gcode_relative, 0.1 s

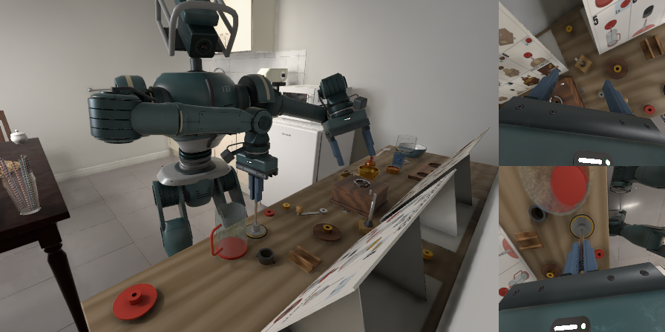R 359 29 121, 0 0 -100, -97 -24 0, 7. L 458 298 218, 46 8 -88, -41 -87 -29, 80. Base. Camera 864 -291 446, -80 47 -37, 51 86 0

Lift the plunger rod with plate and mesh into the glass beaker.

T1 G91 G1 X-0.1 Y-1.1 Z10.4 A0.0 B0.0 C1.0 S0.1
